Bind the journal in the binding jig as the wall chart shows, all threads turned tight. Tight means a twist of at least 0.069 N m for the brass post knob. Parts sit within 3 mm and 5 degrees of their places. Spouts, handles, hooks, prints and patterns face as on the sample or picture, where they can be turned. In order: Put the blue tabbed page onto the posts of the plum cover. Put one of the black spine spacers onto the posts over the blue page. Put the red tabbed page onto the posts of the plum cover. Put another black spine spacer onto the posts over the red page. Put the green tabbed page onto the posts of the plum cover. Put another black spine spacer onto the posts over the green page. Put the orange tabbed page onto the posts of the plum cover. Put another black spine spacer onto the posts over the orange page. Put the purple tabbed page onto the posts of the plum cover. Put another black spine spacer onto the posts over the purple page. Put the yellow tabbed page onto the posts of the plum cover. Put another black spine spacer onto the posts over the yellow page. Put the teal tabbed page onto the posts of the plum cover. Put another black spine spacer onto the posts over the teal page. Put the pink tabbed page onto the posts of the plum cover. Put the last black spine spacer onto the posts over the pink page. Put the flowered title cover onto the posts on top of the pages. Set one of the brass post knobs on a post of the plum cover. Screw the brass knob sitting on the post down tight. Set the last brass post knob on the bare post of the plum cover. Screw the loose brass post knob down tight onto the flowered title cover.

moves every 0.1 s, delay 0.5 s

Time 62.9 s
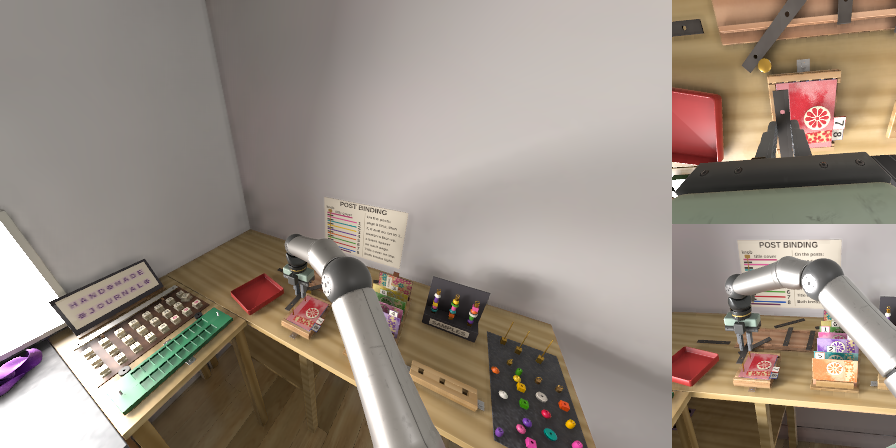C527 R465664415500600500588500453019e506578338

R501504501
R501506501
R500508500
R500511500e502506504
R500515500e502507505
R500518500
R500520500
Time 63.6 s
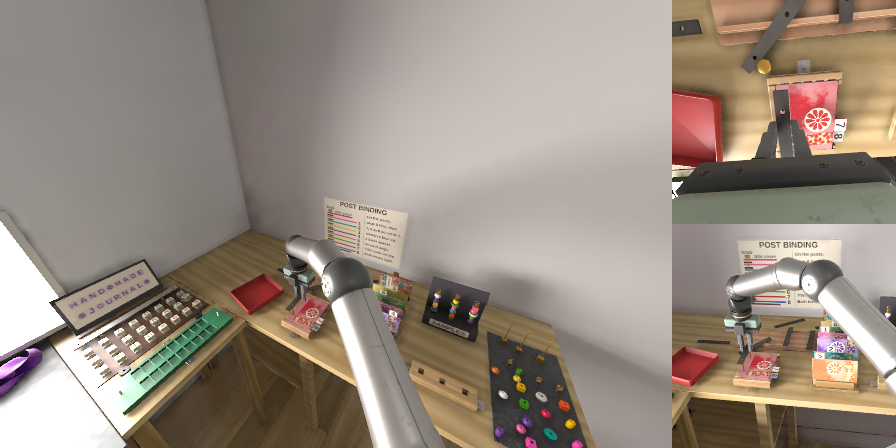C527 R466666415500600500588500453019e506579339

R500517500
R500510500
R500504500
R500502500500500500511
hold
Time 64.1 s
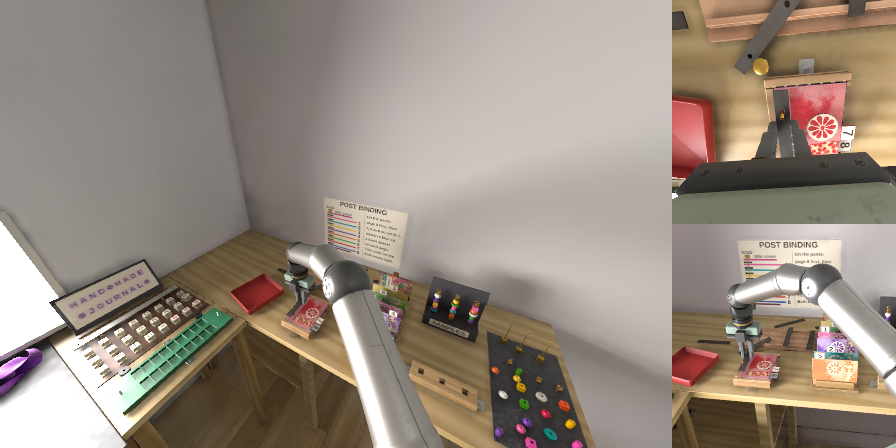C527 R466674415500600500588500453019e506583341

R500501500
hold
hold
hold
R500496499500499500500
